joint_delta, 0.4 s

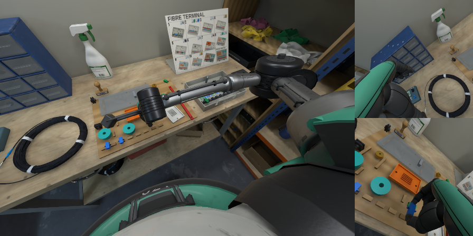R joints 78 33 -91 128 37 -89 88, 377 2 970, -1 -1 -100, 99 13 -1, 10, tips 15 30 124, 15 65 125, 7 45 63, -10 41 57, -22 41 51. L joints 95 86 -42 117 89 -105 37, 361 379 1301, 0 -1 -100, -99 -16 0, 96, tips 15 12 123, 21 -106 124, 4 -106 125, -13 -107 122, -28 -104 102. Torso joints 320. Base. Head -18 52. Camera 95 -22 1366, 54 -19 -82, -30 -95 2

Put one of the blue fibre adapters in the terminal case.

R529683493557515569394490t502515495i502485495m500500501r500500500l500500500 L501500501499500499499500 T499 B500500500
